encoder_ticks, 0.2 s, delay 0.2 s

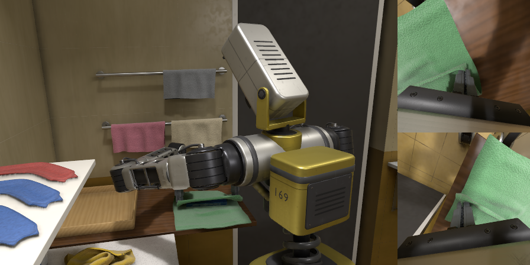R joints 79 31 -92 106 79 -85 51, 398 -81 47, 0 0 -100, -43 90 0, 3. L joints 71 33 -79 91 74 -91 0, 475 137 46, 0 -1 -100, 83 56 0, 2. Torso joints 411. Base. Camera -528 501 571, 89 -41 -23, -42 -91 -3
2946,2395,1000,3256,2944,1080,2624,3,2859,2421,1153,3080,2895,1016,2047,2,411,0,0,2048

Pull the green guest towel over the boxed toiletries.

2945,2391,973,3251,2934,1103,2607,3,2849,2418,1144,3074,2884,1026,2026,3,411,0,0,2048
